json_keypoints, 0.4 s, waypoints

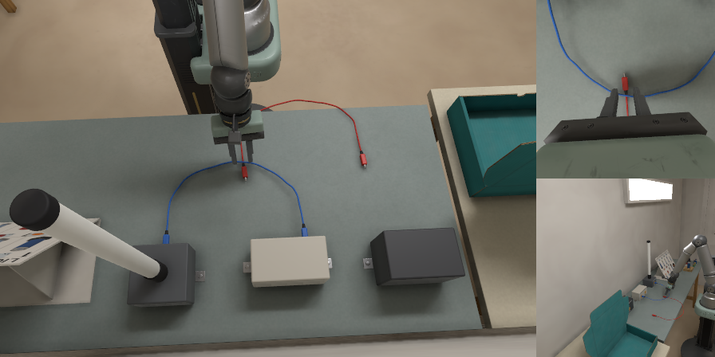R 24 -379 57, 3 -32 -95, -100 -9 0, 27. Base. Camera 70 -764 857, 2 38 -93, 100 -5 0
{"arm": {"points": [21.2, -341.0, 171.2, 47.6, -376.9, 57.3, 1.3, -381.2, 57.5]}, "base": [0.0, 0.0, 0.000]}

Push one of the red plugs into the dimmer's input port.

{"arm": {"points": [22.8, -355.3, 129.7, 48.2, -390.8, 15.8, 4.9, -395.4, 15.9]}, "base": [-0.2, 0.1, 0.000]}
